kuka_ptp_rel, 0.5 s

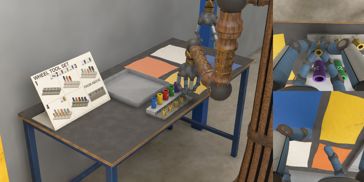R joints 81 62 -96 105 62 -92 -31, 572 -482 233, 0 0 -100, 56 83 0, 50, tips 0 -35 179, 146 0 158, 0 35 179, -146 0 158. L joints -73 4 32 99 -5 -100 -4, 453 -87 63, 6 1 -100, -72 69 -4, 15, tips 0 18 178, 17 0 178, 0 -17 177, -17 -1 178. Torso joints 601. Base. Camera -614 1698 1166, 55 -69 -47, -78 -63 0

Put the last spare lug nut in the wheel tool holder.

R: GRIP(50.5)
L: PTP_REL {A1 0.12, A2 -0.15, A3 -0.18, A4 -1.34, A5 0.11, A6 1.45, A7 0.20}
L: GRIP(0.7)
L: SET_thumb({thumb_x 0.0, thumb_y 3.8, thumb_z 2.8})
L: SET_index({index_x 5.1, index_y 0.7, index_z 3.1})
L: SET_middle({middle_x 0.5, middle_y -4.1, middle_z 3.2})
L: SET_ring({ring_x -3.9, ring_y -0.1, ring_z 3.5})
